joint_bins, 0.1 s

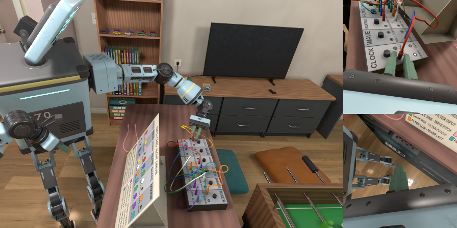R joints 99 31 -78 131 -86 69 -9, 288 9 185, -16 50 -85, 95 30 0, 0. L joints 19 87 -38 59 -4 76 59, 370 607 62, 52 -73 -44, -82 -58 -1, 17. Torso joints 470. Base. Camera 1005 -9 781, -68 48 -55, 54 84 7

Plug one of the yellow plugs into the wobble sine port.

128 128 128 128 128 128 128 1 126 132 127 130 131 128 128 39 128 128 128 128
